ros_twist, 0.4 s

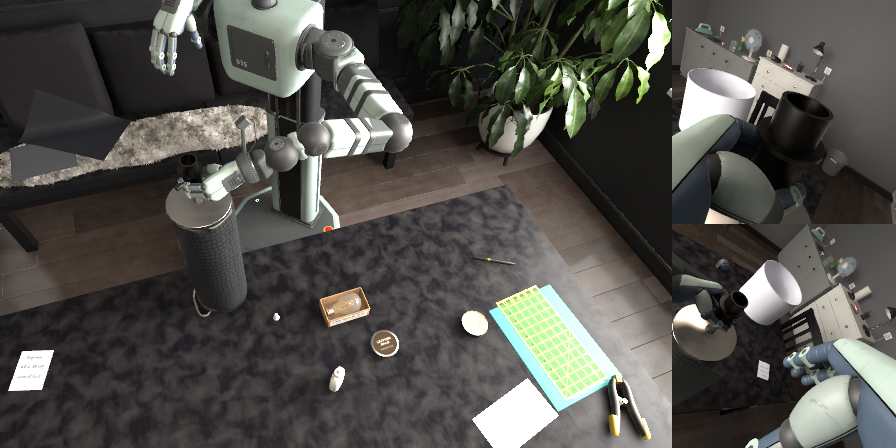R 437 46 639, 0 0 -100, 100 0 0, 81, tips 13 -10 103, 18 89 104, 3 90 105, -11 90 102. L 598 128 479, 11 -94 -31, -99 -12 3, 5, tips 9 -29 101, 19 -49 103, 5 -44 103, -9 -38 49. Camera 1054 625 1200, -56 -20 -81, -42 90 7

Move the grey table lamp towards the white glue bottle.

right_twist: {linear: {x: 0.000, y: -0.001, z: 0.000}, angular: {x: 0.00, y: 0.00, z: 0.00}}
right_gripper: {position: 0.081}
right_thumb: {thumb_x: 0.000, thumb_y: 0.000, thumb_z: 0.000}
right_index: {index_x: 0.000, index_y: 0.000, index_z: 0.000}
right_middle: {middle_x: 0.000, middle_y: 0.000, middle_z: 0.000}
right_ring: {ring_x: 0.000, ring_y: 0.000, ring_z: 0.000}
left_twist: {linear: {x: 0.000, y: 0.001, z: -0.013}, angular: {x: 0.00, y: 0.00, z: 0.00}}
left_gripper: {position: 0.000}
left_thumb: {thumb_x: 0.000, thumb_y: 0.000, thumb_z: 0.000}
left_index: {index_x: 0.000, index_y: 0.000, index_z: 0.000}
left_middle: {middle_x: 0.000, middle_y: 0.000, middle_z: 0.000}
left_ring: {ring_x: 0.000, ring_y: 0.000, ring_z: 0.000}
